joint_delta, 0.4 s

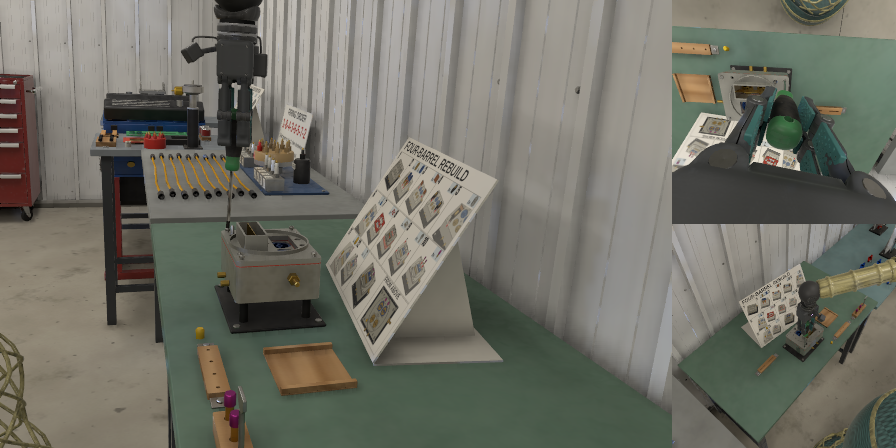R joints 122 16 77 104 -61 -80 -115, 605 138 278, 0 0 -100, -29 96 0, 31. Torso joints 588. Base. Camera 1010 -857 413, -21 94 -26, 97 24 6

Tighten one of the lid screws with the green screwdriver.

R570485419509560565976469
